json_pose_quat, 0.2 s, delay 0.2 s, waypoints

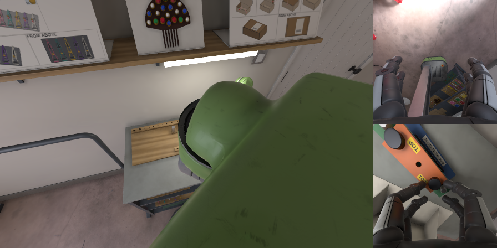R 113 -776 955, 0 0 -100, -26 -97 0, 33, tips 19 -25 147, 18 25 147, -18 23 147, -18 -23 146. L 47 569 1059, 0 0 -100, 100 -9 0, 126, tips 18 74 147, 18 -74 147, -18 -74 147, -18 74 147. Base. Head -60 52. Camera 68 -67 1661, 31 -54 -78, -87 -50 0
{"right": {"position": [0.113, -0.776, 0.955], "rotation": [0.000, 0.991, -0.132, 0.001], "gripper": 0.033, "thumb": [0.019, -0.025, 0.147], "index": [0.018, 0.025, 0.147], "middle": [-0.018, 0.023, 0.147], "ring": [-0.018, -0.023, 0.146]}, "left": {"position": [0.047, 0.569, 1.059], "rotation": [0.000, 0.739, 0.674, -0.002], "gripper": 0.126, "thumb": [0.018, 0.074, 0.147], "index": [0.018, -0.074, 0.147], "middle": [-0.018, -0.074, 0.147], "ring": [-0.018, 0.074, 0.147]}, "base": [0.000, 0.000, 0.000], "head": [-1.049, 0.901]}

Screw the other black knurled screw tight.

{"right": {"position": [0.115, -0.790, 0.955], "rotation": [-0.001, 0.959, 0.282, 0.001], "gripper": 0.034, "middle": [-0.018, 0.024, 0.147]}, "left": {"position": [0.047, 0.569, 1.060], "rotation": [0.002, 0.742, 0.670, 0.000]}, "head": [-1.051, 0.901]}
